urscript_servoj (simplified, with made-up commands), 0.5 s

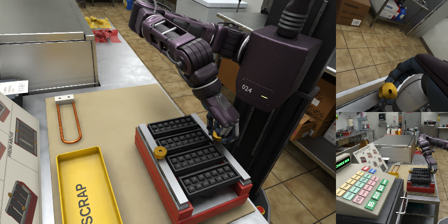R joints 106 33 -96 112 121 -55 -31, 385 33 118, 0 -1 -100, -22 97 -1, 22, tips 13 23 104, 20 57 105, 5 57 105, -8 34 50, -18 33 45. Torso joints 537. Base. Camera 797 207 484, -62 -51 -60, -70 71 11
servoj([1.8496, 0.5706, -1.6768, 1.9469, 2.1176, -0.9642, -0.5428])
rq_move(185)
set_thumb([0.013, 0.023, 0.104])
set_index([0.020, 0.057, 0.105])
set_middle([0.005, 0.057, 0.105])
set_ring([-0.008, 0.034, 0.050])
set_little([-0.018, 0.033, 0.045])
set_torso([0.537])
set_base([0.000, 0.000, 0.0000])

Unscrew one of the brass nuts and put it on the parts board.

servoj([1.7795, 0.5207, -1.5934, 1.8341, 2.2262, -1.1381, -0.8281])
rq_move(232)
set_thumb([0.013, 0.033, 0.101])
set_index([0.019, 0.050, 0.104])
set_middle([0.005, 0.051, 0.103])
set_ring([-0.008, 0.036, 0.047])
set_little([-0.018, 0.034, 0.044])
set_base([0.000, 0.000, 0.0001])
